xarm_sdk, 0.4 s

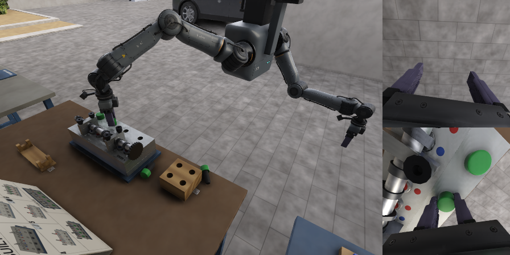R -236 -782 974, 0 0 -100, -80 60 0, 34. L 614 183 746, 0 0 -100, 0 100 0, 94. Base. Camera 539 -1103 1526, -53 59 -61, 74 67 1
right.set_servo_cartesian([-235.6, -782.3, 974.0, -179.9, 0.1, -126.7])
right.set_gripper_position(309)
left.set_servo_cartesian([614.3, 182.7, 745.6, -180.0, 0.0, 180.0])
left.set_gripper_position(850)
base.move(0.0, 0.0, 0.0)

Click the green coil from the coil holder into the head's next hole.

right.set_servo_cartesian([-235.5, -782.2, 979.0, -179.8, -0.2, -126.7])
right.set_gripper_position(0)
left.set_servo_cartesian([614.5, 183.2, 746.4, -180.0, 0.0, 180.0])
base.move(0.1, 0.2, 0.0)
